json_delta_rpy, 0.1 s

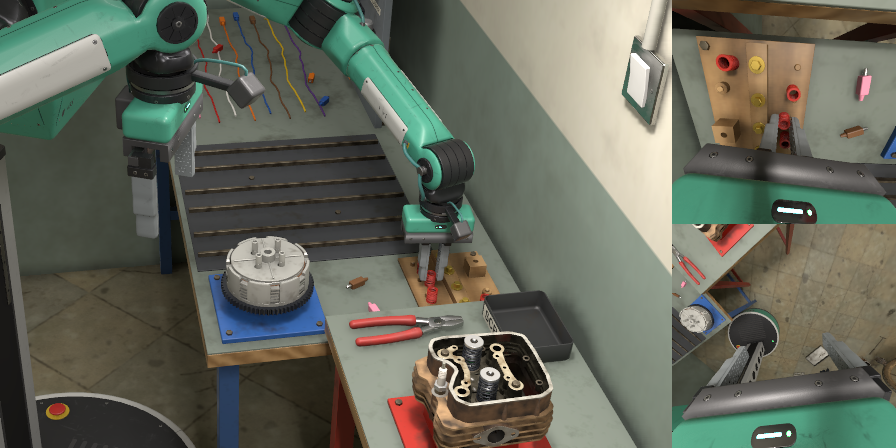R 394 -424 502, 0 0 -100, 0 -100 0, 110. L 643 161 31, 0 -1 -100, -96 -29 1, 17. Base. Camera 728 -1354 1138, -14 82 -56, 98 20 5

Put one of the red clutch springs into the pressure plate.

{"left": {"position": {"x": 0.3, "y": 0.1, "z": 6.0}, "grip": 0.11}}
